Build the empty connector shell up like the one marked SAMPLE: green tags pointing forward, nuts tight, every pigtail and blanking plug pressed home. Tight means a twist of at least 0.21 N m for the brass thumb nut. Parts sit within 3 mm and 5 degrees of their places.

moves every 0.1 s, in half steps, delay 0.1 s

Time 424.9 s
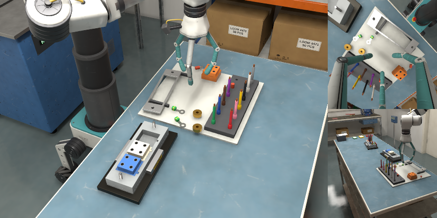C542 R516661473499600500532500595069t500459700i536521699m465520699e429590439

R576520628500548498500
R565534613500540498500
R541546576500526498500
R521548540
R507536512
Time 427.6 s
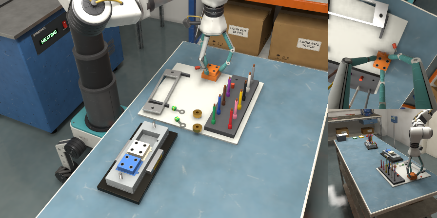C542 R531675497500600500559500581044t500474698i526513699m473516699e446601461

R495476497500508500500i480492495
R487458485500524500500
R471450458500554500500
R453454431500586500500i479493494
R438464409500608500500
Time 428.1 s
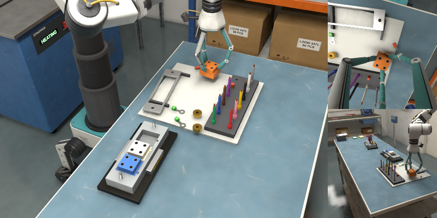C542 R528669493500600500573500568044t500474698i526513699m473516699e444601459

R434472399500616500500
R433476397500618500500t500512497m522488493e419518468
R433476397500618502500
R433476397500618502500e424510473
R433476397500618502500e427496463
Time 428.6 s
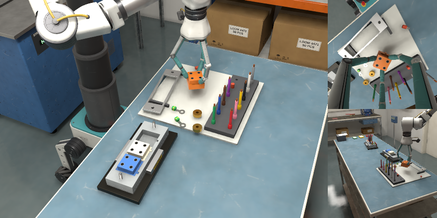C542 R514664471500600500599500489044t500474698i525514699m473515699e427605452

R433476397498618501500i479494494m523489493e426480451
R435476397498618500500e426472449
R435476397500618500500e426468449
R432476399500618500500e427470455
R433476397500618502500e432476467
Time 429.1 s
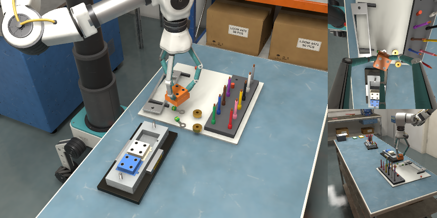C542 R500659448500600500556500417044t500475698i525515699m472515699e411602444

R432476399500618502500e432468465
R435476397500618502500e435470470
R434482399498616500500e437476478
R440504409498604500500m524490493e446494495
R447530423498586500500e455504506
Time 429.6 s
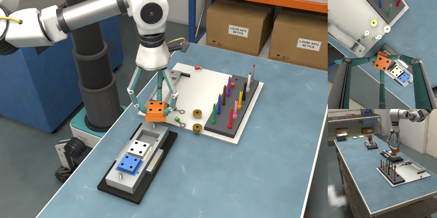C542 R486655426500600500472500404044t500475698i525515699m472515699e397597437

R465548450500554502500
R483550475
R495536495t499510498
R500522502498502500500
R499508504
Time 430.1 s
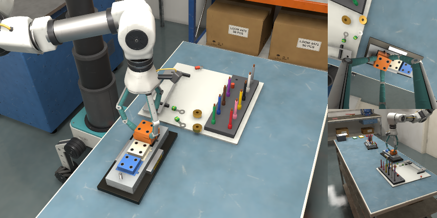C542 R480664417499600501444500417044t500475698i525515699m472516699e391598438

hold
hold
hold
R499498504500498500500
R501498506500492502500
R502498507499486504500t499509498i479494495m525490493
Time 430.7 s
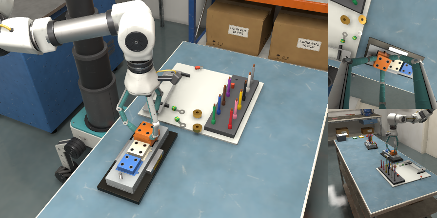C542 R480665417500600500444500417044t500475698i525515699m472516699e391599439

hold
R501498504
R499502504
R497506503
R499510504
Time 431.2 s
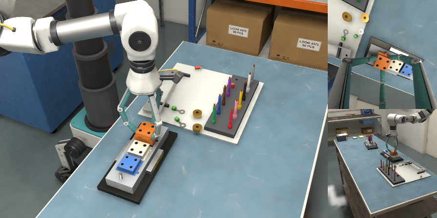C542 R480666418498600500449499414044t500475698i525515699m473516699e392599439

R499512504
R499512504
R499510504
R500510502
R500510502
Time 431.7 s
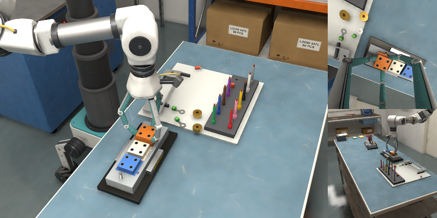C542 R480669418498600500449499414044t500475698i525515699m473516699e392599439

R500512502t499508498i478495494m525490492
R499510504
R499506504
hold
hold
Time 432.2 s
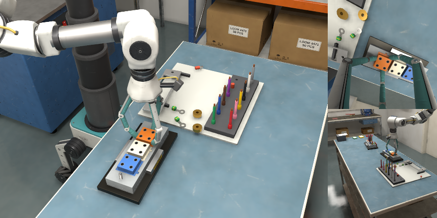C542 R480671418498600500449499414045t500475698i525515699m473516699e392600440

Rt499506499i484496496m519493495
Rt500502500i494499499m507498499
Rt500499500i501500500m499500500
Rt500499500i501501500m499500500
Rt500498500i501501500m499501500
R500498502t500498500i501501500m499501500
Ri501501500m499501500
hold
Rt500497500m501500500
R500492502t500496500m502499500
R500484502i501500500
R500476502t500497501m501499500
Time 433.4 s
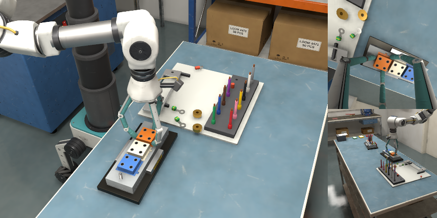C542 R480671418498600500449499414053t500469699i528517699m470518700e392600440

R499472504
hold
R499488504
hold
hold
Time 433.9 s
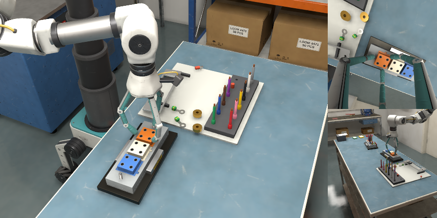C542 R480668418498600500449499414054t500466700i529517699m471517700e392599439

hold
R500472508500494500500t500497500i503501500m498501500
R503448521500484500500t500492500i508504500m493504500
R510436552500454500500t500487500i512507500m488507500
R517446589500422500500t500484500i514508500m486508500
R524472619502396500500e513488489
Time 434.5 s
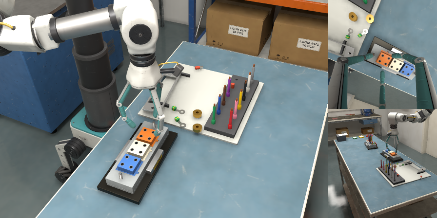C542 R481660423498600499463499407077t500455700i539522699m461523700e393597437

R528496637502384500500t500495500e522496495
R529520643502380500500e528504503
R529530643502380499500
R529538643504380499500
R528542639504380499500
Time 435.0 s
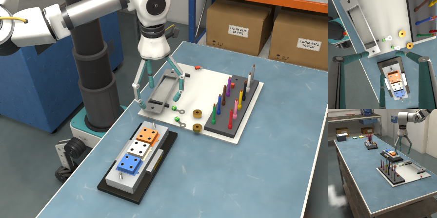C542 R488662451499600499546499411093t500447700i546526699m455526700e399599438

R527548632502384500500
R525550617500398498500
R517550582500430498500
R507546547
R502534519
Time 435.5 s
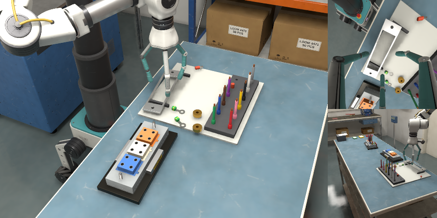C542 R493671474500600499592500462093t500447700i546526699m455526700e407602443

R498520508
R500510502
R500504502500500500500
hold
R500498502
